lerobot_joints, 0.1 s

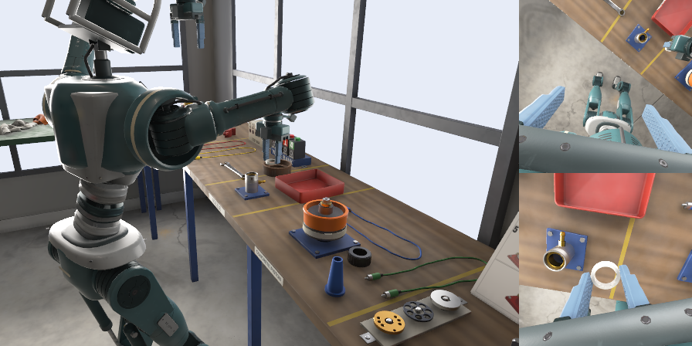R joints 103 27 -109 82 -76 79 -128, 523 -130 164, -1 0 -100, 0 -100 0, 39. L joints 158 16 -129 71 -28 105 -140, 397 124 530, 0 0 -100, 0 -100 0, 110. Torso joints 440. Base. Camera -443 -896 568, 71 61 -35, 65 -76 0
{"right_j1.pos": 103.4, "right_j2.pos": 26.8, "right_j3.pos": -109.1, "right_j4.pos": 82.4, "right_j5.pos": -75.7, "right_j6.pos": 79.1, "right_j7.pos": -127.9, "right_grip.pos": 35, "left_j1.pos": 158.4, "left_j2.pos": 16.0, "left_j3.pos": -128.7, "left_j4.pos": 70.7, "left_j5.pos": -27.7, "left_j6.pos": 105.4, "left_j7.pos": -140.1, "left_grip.pos": 100, "t1.pos": 439.8, "forward.pos": 0.0, "left.pos": 0.0, "turn_left.pos": 0.0}

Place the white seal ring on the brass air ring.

{"right_j1.pos": 101.1, "right_j2.pos": 18.9, "right_j3.pos": -107.4, "right_j4.pos": 76.3, "right_j5.pos": -75.8, "right_j6.pos": 79.1, "right_j7.pos": -130.1, "right_grip.pos": 32, "left_j1.pos": 158.4, "left_j2.pos": 16.1, "left_j3.pos": -128.7, "left_j4.pos": 70.8, "left_j5.pos": -27.7, "left_j6.pos": 105.4, "left_j7.pos": -140.1, "left_grip.pos": 100, "t1.pos": 439.8, "forward.pos": 0.0, "left.pos": -0.2, "turn_left.pos": 0.0}
